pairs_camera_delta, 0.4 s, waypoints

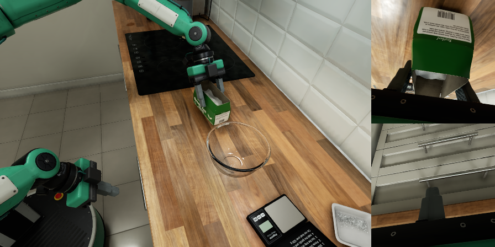R -201 190 590, 55 45 70, -28 -69 67, 0. L 89 -77 700, 24 94 24, 89 -31 33, 65. Camera 680, 1 -69 -72

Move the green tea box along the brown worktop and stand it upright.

R: position x=+0 y=+0 z=+0 grip=+1 | L: position x=+68 y=-30 z=+28 rotation rx=+0.8 ry=-17.4 rz=-18.8 grip=-4
